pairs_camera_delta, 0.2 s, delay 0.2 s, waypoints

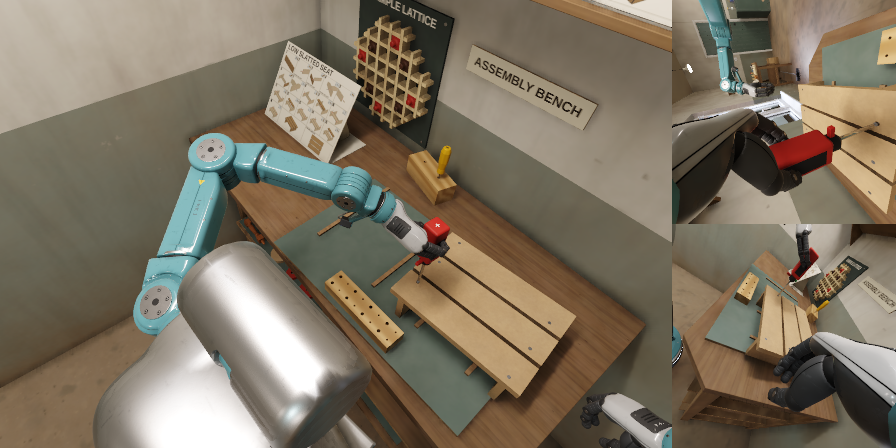R 459 362 681, 0 64 77, -28 -74 62, 17, tips 15 30 124, 24 63 125, 7 63 125. L 208 32 846, 70 8 71, -47 -70 54, 36, tips 13 -21 124, 23 -73 126, 5 -71 125. Base. Camera 959, 0 -64 -77

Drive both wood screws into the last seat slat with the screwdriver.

R: position x=+1 y=+0 z=+1 rotation rx=-0.2 ry=+0.1 rz=+0.0 grip=+1 thumb thumb_x=+0 thumb_y=+0 thumb_z=+0 index index_x=+0 index_y=+0 index_z=+0 middle middle_x=+0 middle_y=+0 middle_z=-1 | L: position x=-2 y=+7 z=+12 rotation rx=-0.3 ry=-0.4 rz=+1.5 grip=-15 thumb thumb_x=+7 thumb_y=-35 thumb_z=-12 index index_x=-1 index_y=+21 index_z=-6 middle middle_x=+0 middle_y=+18 middle_z=-7 | base forward=+0 left=+0 turn_left=+0.0
